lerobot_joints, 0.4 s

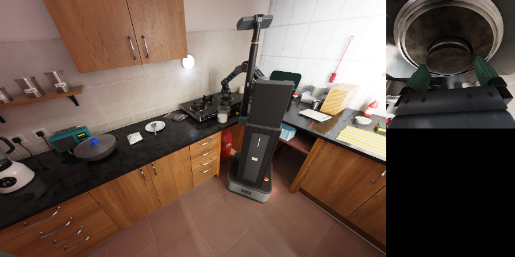R joints -59 46 85 -22 47 92, 380 439 964, 28 -8 -96, 30 95 1, 94. Torso joints 581. Base. Camera -1222 59 1583, 73 40 -55, 44 -90 -7
{"j1.pos": -59.3, "j2.pos": 45.7, "j3.pos": 85.2, "j4.pos": -22.3, "j5.pos": 47.0, "j6.pos": 91.8, "grip.pos": 100, "t1.pos": 580.8, "forward.pos": 0.0, "left.pos": 0.0, "turn_left.pos": 0.0}

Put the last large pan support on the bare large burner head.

{"j1.pos": -58.0, "j2.pos": 42.0, "j3.pos": 86.8, "j4.pos": -21.6, "j5.pos": 48.7, "j6.pos": 89.9, "grip.pos": 57, "t1.pos": 580.8, "forward.pos": 0.0, "left.pos": 0.0, "turn_left.pos": 0.0}
